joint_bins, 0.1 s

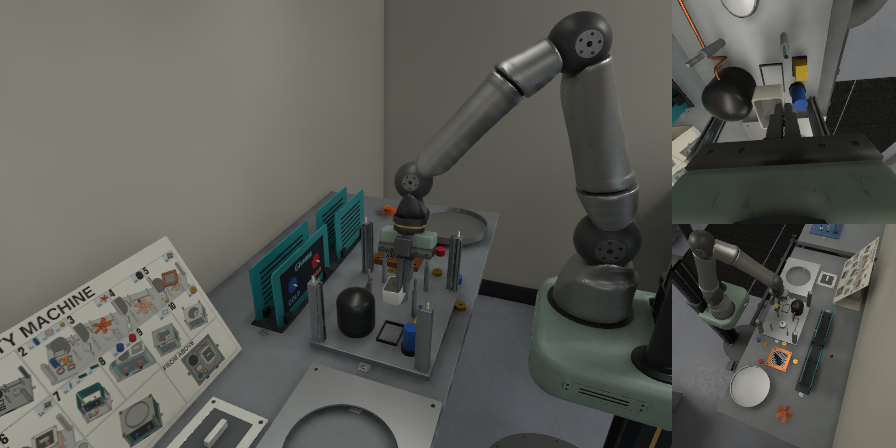R joints -4 12 16 126 17 39 95, 401 179 146, -1 25 -97, -100 -3 1, 2. Torso joints 510. Base. Camera 174 906 671, 42 -79 -44, -90 -44 -5

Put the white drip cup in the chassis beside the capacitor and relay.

129 137 131 130 126 117 128 0 128 128 128 128
